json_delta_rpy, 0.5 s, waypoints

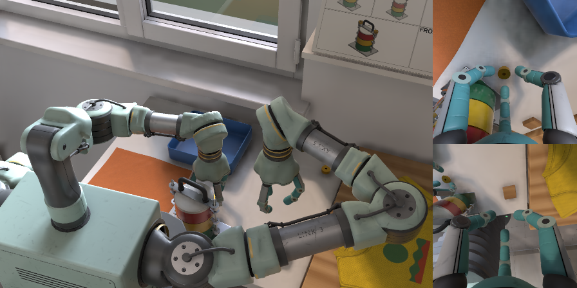R 332 -299 209, 0 0 -100, -73 -69 0, 38, tips 0 -27 147, 23 13 147, -24 14 147. L 448 -106 32, 0 0 -100, 92 -39 0, 42, tips 0 29 146, 24 -14 146, -25 -15 146. Base. Camera -485 -473 1205, 67 25 -70, 31 -95 -4

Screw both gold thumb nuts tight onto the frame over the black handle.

{"right": {"position": {"x": 0.1, "y": 0.0, "z": 0.0}, "grip": 0.28, "thumb": {"thumb_x": 0.0, "thumb_y": -2.0, "thumb_z": 0.0}, "index": {"index_x": 2.0, "index_y": 2.0, "index_z": 0.0}, "middle": {"middle_x": -1.0, "middle_y": 1.0, "middle_z": 0.0}}, "left": {"position": {"x": 0.4, "y": -0.2, "z": -16.5}, "rotation": {"roll": -0.1, "pitch": -0.1, "yaw": 0.0}, "grip": 0.26, "thumb": {"thumb_x": 0.0, "thumb_y": -4.0, "thumb_z": 0.0}, "index": {"index_x": -3.0, "index_y": 2.0, "index_z": 0.0}, "middle": {"middle_x": 3.0, "middle_y": 2.0, "middle_z": 0.0}}, "base": {"forward": 0.1, "left": 0.0, "turn_left": 0.0}}
